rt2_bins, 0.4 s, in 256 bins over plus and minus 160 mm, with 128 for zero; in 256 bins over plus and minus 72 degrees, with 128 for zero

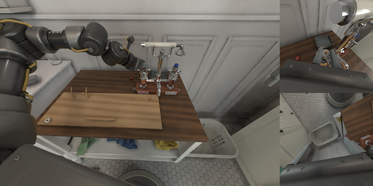R 473 -360 271, 0 0 -100, 0 100 0, 110. L 622 139 187, 73 -42 -54, -50 -87 0, 25. Base. Head 16 44. Camera 130 22 458, 69 20 -70, 28 -96 0

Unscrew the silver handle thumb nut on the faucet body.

0 128 128 128 128 128 128 0 127 128 130 128 127 168 167 128 128 128 128 128
